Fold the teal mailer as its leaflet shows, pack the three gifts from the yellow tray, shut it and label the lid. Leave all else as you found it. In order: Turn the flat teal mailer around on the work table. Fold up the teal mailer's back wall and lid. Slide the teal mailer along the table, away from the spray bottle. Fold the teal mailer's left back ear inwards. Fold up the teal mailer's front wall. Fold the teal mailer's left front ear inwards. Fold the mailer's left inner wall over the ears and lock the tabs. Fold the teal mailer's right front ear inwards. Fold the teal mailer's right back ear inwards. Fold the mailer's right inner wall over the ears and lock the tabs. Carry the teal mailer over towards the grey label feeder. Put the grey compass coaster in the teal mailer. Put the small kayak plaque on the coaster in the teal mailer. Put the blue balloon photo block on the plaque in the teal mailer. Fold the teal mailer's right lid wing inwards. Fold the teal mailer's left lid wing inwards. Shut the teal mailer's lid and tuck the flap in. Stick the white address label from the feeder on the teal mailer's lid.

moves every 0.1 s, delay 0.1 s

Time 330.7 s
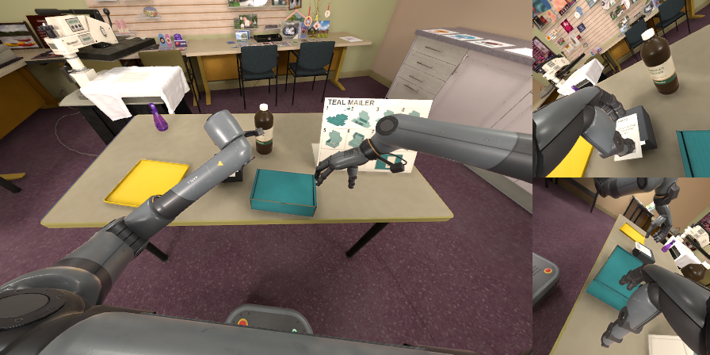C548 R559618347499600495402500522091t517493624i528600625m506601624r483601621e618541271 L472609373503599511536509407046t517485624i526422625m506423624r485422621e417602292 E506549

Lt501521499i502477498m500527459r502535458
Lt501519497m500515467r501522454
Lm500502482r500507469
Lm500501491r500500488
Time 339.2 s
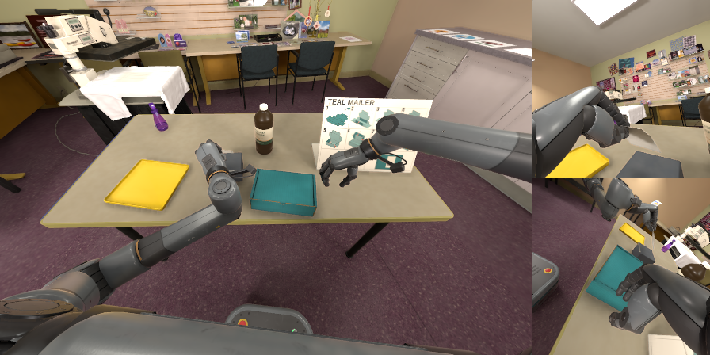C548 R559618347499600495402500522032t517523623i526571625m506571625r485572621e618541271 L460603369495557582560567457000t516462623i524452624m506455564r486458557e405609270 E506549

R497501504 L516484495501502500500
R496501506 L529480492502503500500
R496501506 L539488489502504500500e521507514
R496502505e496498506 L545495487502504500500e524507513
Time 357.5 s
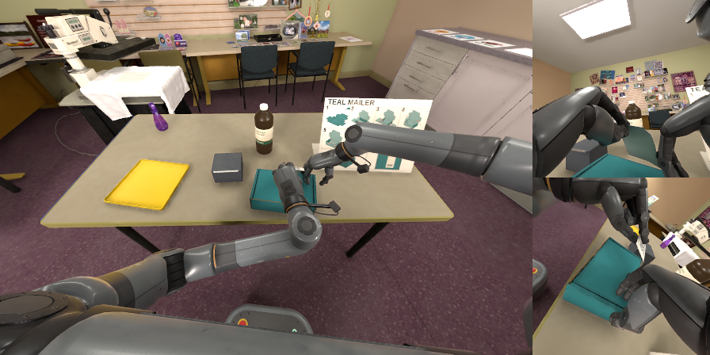C548 R547627357498600495403500525033t517523623i526571624m506573625r485572621e610547284 L521607352514548586550572452000t516460623i524451625m506456564r487458557e441618280 E506549

R516487499m500498499
R510491499500499500500
hold
hold
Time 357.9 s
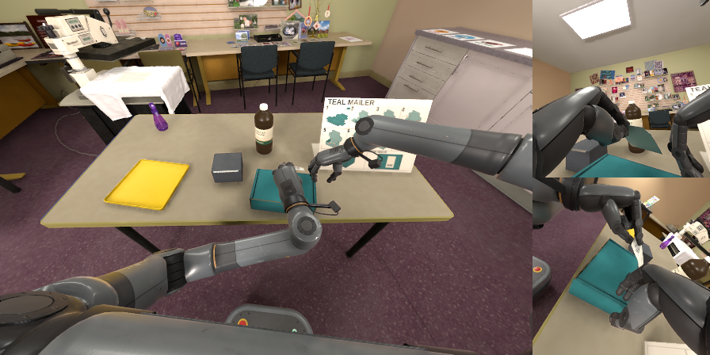C548 R552623357499600495403500524032t517523623i526571624m506572625r485572621e612545281 L521607352514548586550572452000t516460623i524451625m506456564r487458557e441618280 E506549

L500500500
L500501499e499498503
R500500500 L500507496
L499514493
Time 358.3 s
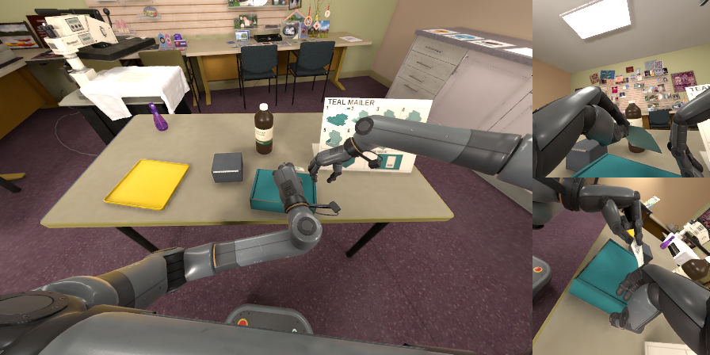C548 R552623356499600495403500524032t517523623i526571624m506571625r485572621e612545281 L521608352514548586550572452000t516460623i524451625m506456564r487458557e441617281 E506549

L499517492
L499517493
L499518493
L499518494
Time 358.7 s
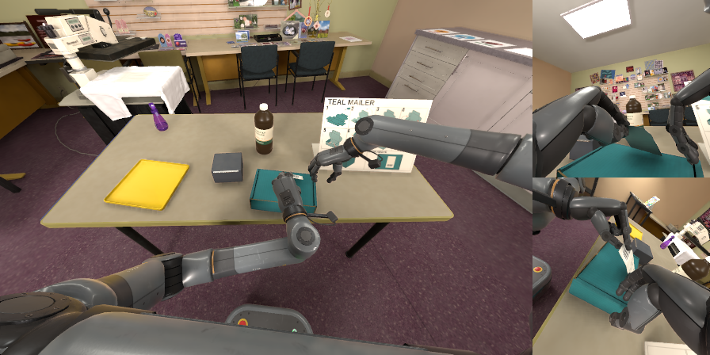C548 R552624357499600495403500524032t517523623i526571624m506571625r485572621e612545281 L520615348514548587550572452000t516460623i524451625m506456564r487458557e439619278 E506549

L499518494
L499517493
L499518493
L499517494
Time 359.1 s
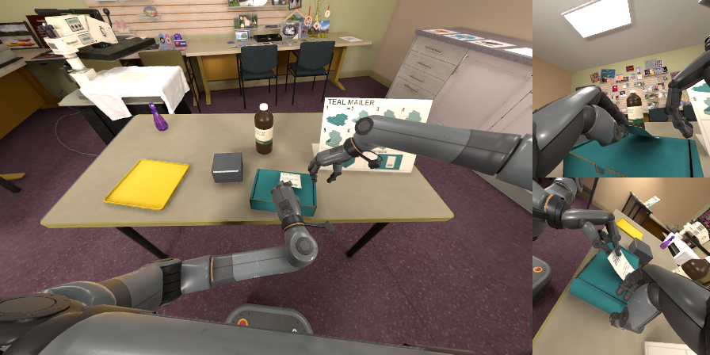C548 R552624356499600495403500524032t517523623i526571624m506571625r485572621e612545281 L520623345514548586550572452000t516460623i524451625m506456564r487458557e439620275 E506549

L500510496
hold
hold
hold
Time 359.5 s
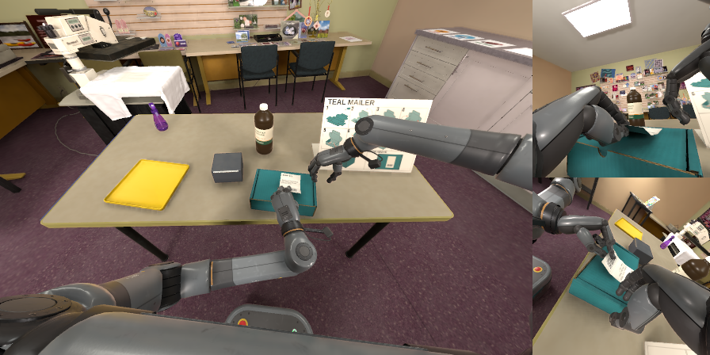C548 R552624356499600495403500524032t517523623i526571624m506571625r485572621e612545281 L520627344514548586550572452000t516460623i524451625m506456564r487458557e438621273 E506549

hold
hold
L500499499
hold
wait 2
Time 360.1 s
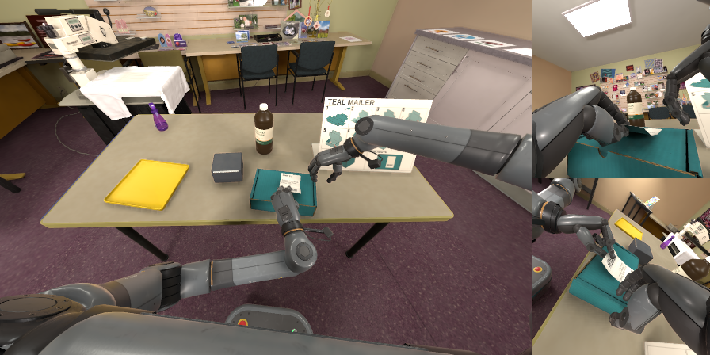C548 R552624357499600495403500524032t517523623i526571624m506571625r485572621e612545281 L520626344514548586550572452000t516460623i524451625m506456564r487458557e438621273 E506549

R482500502 L500500499
R463501504 L500500498
R456501505e482499520 L499500497
R456500506500501500500e481498519 L499500497
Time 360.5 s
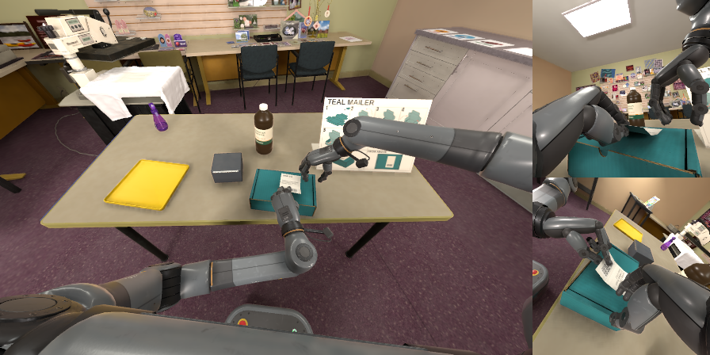C548 R542624358499600495403500524032t517523623i526571624m506571625r485571621e609546285 L520626343514548586550572452000t516460623i524451625m506456564r487458557e438621273 E506549

R457500506e480499518 L500500497
R461501504e480500517 L500500498
R476500502 L500500499e499499503
hold
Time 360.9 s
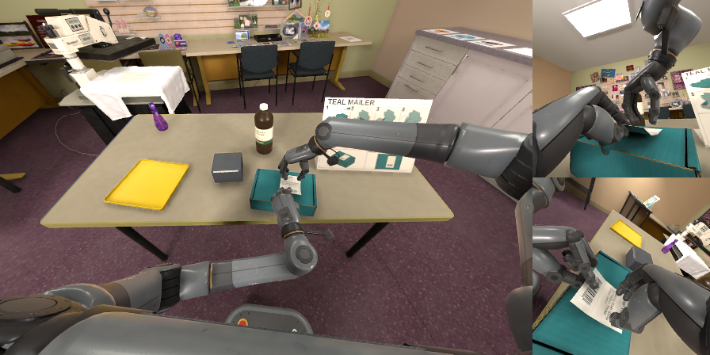C548 R524624360499600494403500525032t517523623i526571624m506571625r485572621e600545293 L520626342514548586550571452000t516460623i524451625m506456564r487458557e438621273 E506549

R501500500
hold
hold
hold
